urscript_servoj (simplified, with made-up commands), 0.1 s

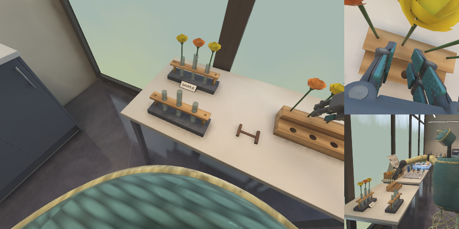R joints 125 70 57 127 72 68 -116, 682 -350 158, 50 -4 -86, -7 -100 0, 31. Torso joints 519. Camera 119 30 600, 57 25 -79, 41 -91 0
servoj([2.1785, 1.2255, 0.9941, 2.2156, 1.2566, 1.1911, -2.0264])
rq_move(183)
set_torso([0.519])

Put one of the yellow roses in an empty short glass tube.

servoj([2.1674, 1.1912, 0.9904, 2.1606, 1.2676, 1.1646, -2.0440])
